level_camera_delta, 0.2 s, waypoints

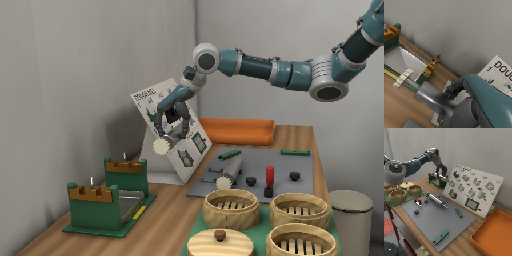R -54 266 1013, 8 100 -2, -96 8 27, 33, tips 16 24 124, 24 72 125, 7 72 125, -10 41 57, -22 41 51. Base. Camera 429, -1 24 97, 100 3 0

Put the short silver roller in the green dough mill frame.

R421485439506498522486t504538484i497479494m498480492r500500500l501499500 B500500500
